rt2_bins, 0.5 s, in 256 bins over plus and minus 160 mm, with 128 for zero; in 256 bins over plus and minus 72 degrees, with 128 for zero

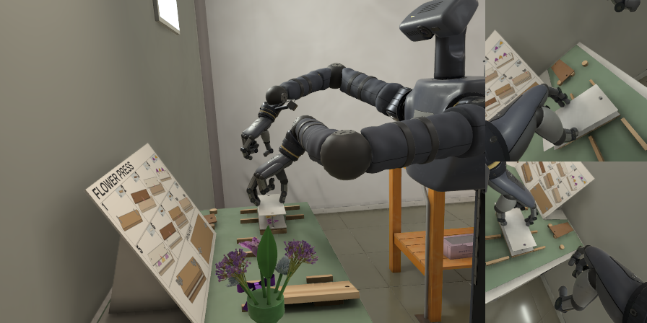R 558 -216 149, 0 0 -100, 81 58 0, 29, tips 16 17 107, 16 78 108, 6 43 74, -10 40 66, -21 39 60. L 532 -5 77, 2 -1 -100, -100 -4 -2, 53, tips 15 -13 124, 24 -80 125, 6 -82 125, -10 -42 58, -22 -41 53. Base. Camera 546 1054 423, 5 -98 -21, -100 -3 -8

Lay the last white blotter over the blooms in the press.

0 128 128 128 128 128 128 178 128 128 128 128 128 128 128 128 128 128 128 128 128 128 128 128 127 126 128 129 128 155 128 128 128 128 128 128 128 128 128 128 128 128 128 128 128 128 128 128
